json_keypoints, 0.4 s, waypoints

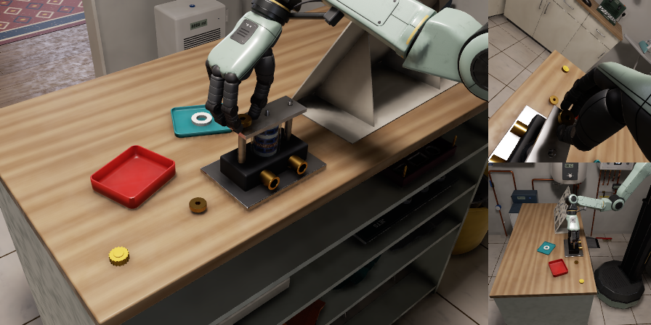R 631 82 147, -1 -1 -100, 25 97 -1, 25, tips 19 33 148, 31 78 150, 8 77 150, -13 52 68. Camera 208 685 628, 45 -64 -62, -81 -58 2
{"arm": {"points": [632.7, 82.9, 266.8, 625.8, 60.5, 147.0, 637.2, 104.1, 146.6], "thumb": [19.2, 33.1, 147.9], "index": [31.2, 77.6, 150.2], "middle": [8.4, 77.0, 150.4], "ring": [-13.3, 52.2, 67.6]}}

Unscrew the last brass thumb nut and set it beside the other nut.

{"arm": {"points": [632.1, 83.3, 267.0, 611.3, 67.0, 147.1, 651.8, 98.9, 146.9], "thumb": [19.4, 31.9, 148.3], "index": [30.3, 81.8, 149.3], "middle": [8.4, 81.5, 150.4], "ring": [-13.2, 49.6, 77.2]}}
